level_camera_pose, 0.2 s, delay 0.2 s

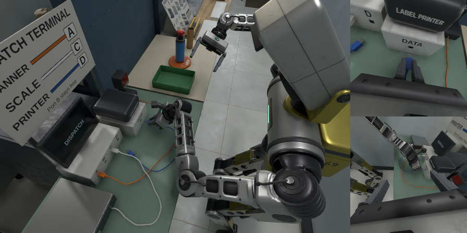R 129 511 711, -46 49 -74, -87 -42 26, 110. L -109 726 547, -67 71 20, 28 0 96, 15. Base. Camera 778, 0 78 62, 100 0 0
R532628428454549426413458526110 L473681387433571520528500596015 B500500500

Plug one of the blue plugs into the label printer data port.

L469681387433571520529500596000
